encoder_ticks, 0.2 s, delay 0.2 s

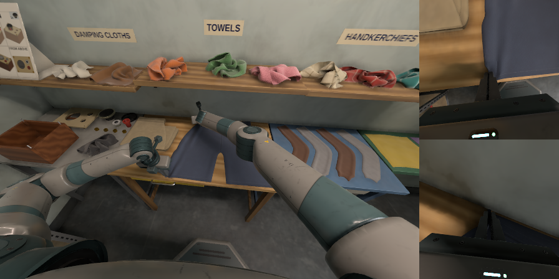R joints 69 -14 -97 27 -142 34 -123, 894 145 799, 74 18 -64, 26 -97 3, 9. L joints 34 53 -53 132 50 -95 64, 459 266 797, 18 -3 -98, 1 -100 4, 3. Torso joints 711. Base. Camera 133 10 1435, 67 7 -74, 10 -100 0
2838,1884,943,2360,430,2436,654,9,2436,2647,1444,3546,2621,969,2781,3,711,0,0,2048

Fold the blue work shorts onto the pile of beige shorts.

2844,1900,941,2394,416,2460,683,7,2449,2639,1444,3550,2636,948,2784,1,710,0,0,2048
